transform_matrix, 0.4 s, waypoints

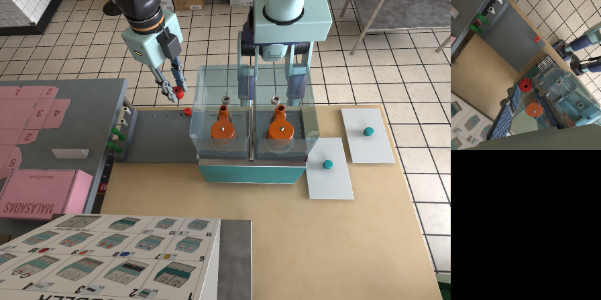R 458 -319 347, 0 0 -100, -86 50 0, 30. Base. Camera 827 -144 780, -41 -8 -91, -4 100 -7
matrix: -0.502 -0.865 0.001 0.458 -0.865 0.502 -0.002 -0.319 0.001 -0.002 -1.000 0.347; gripper: 0.030
base: 0.000 0.000 0.000

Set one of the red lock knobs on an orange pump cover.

matrix: 0.095 -0.995 0.002 0.497 -0.995 -0.095 0.002 -0.272 -0.002 -0.002 -1.000 0.391; gripper: 0.000
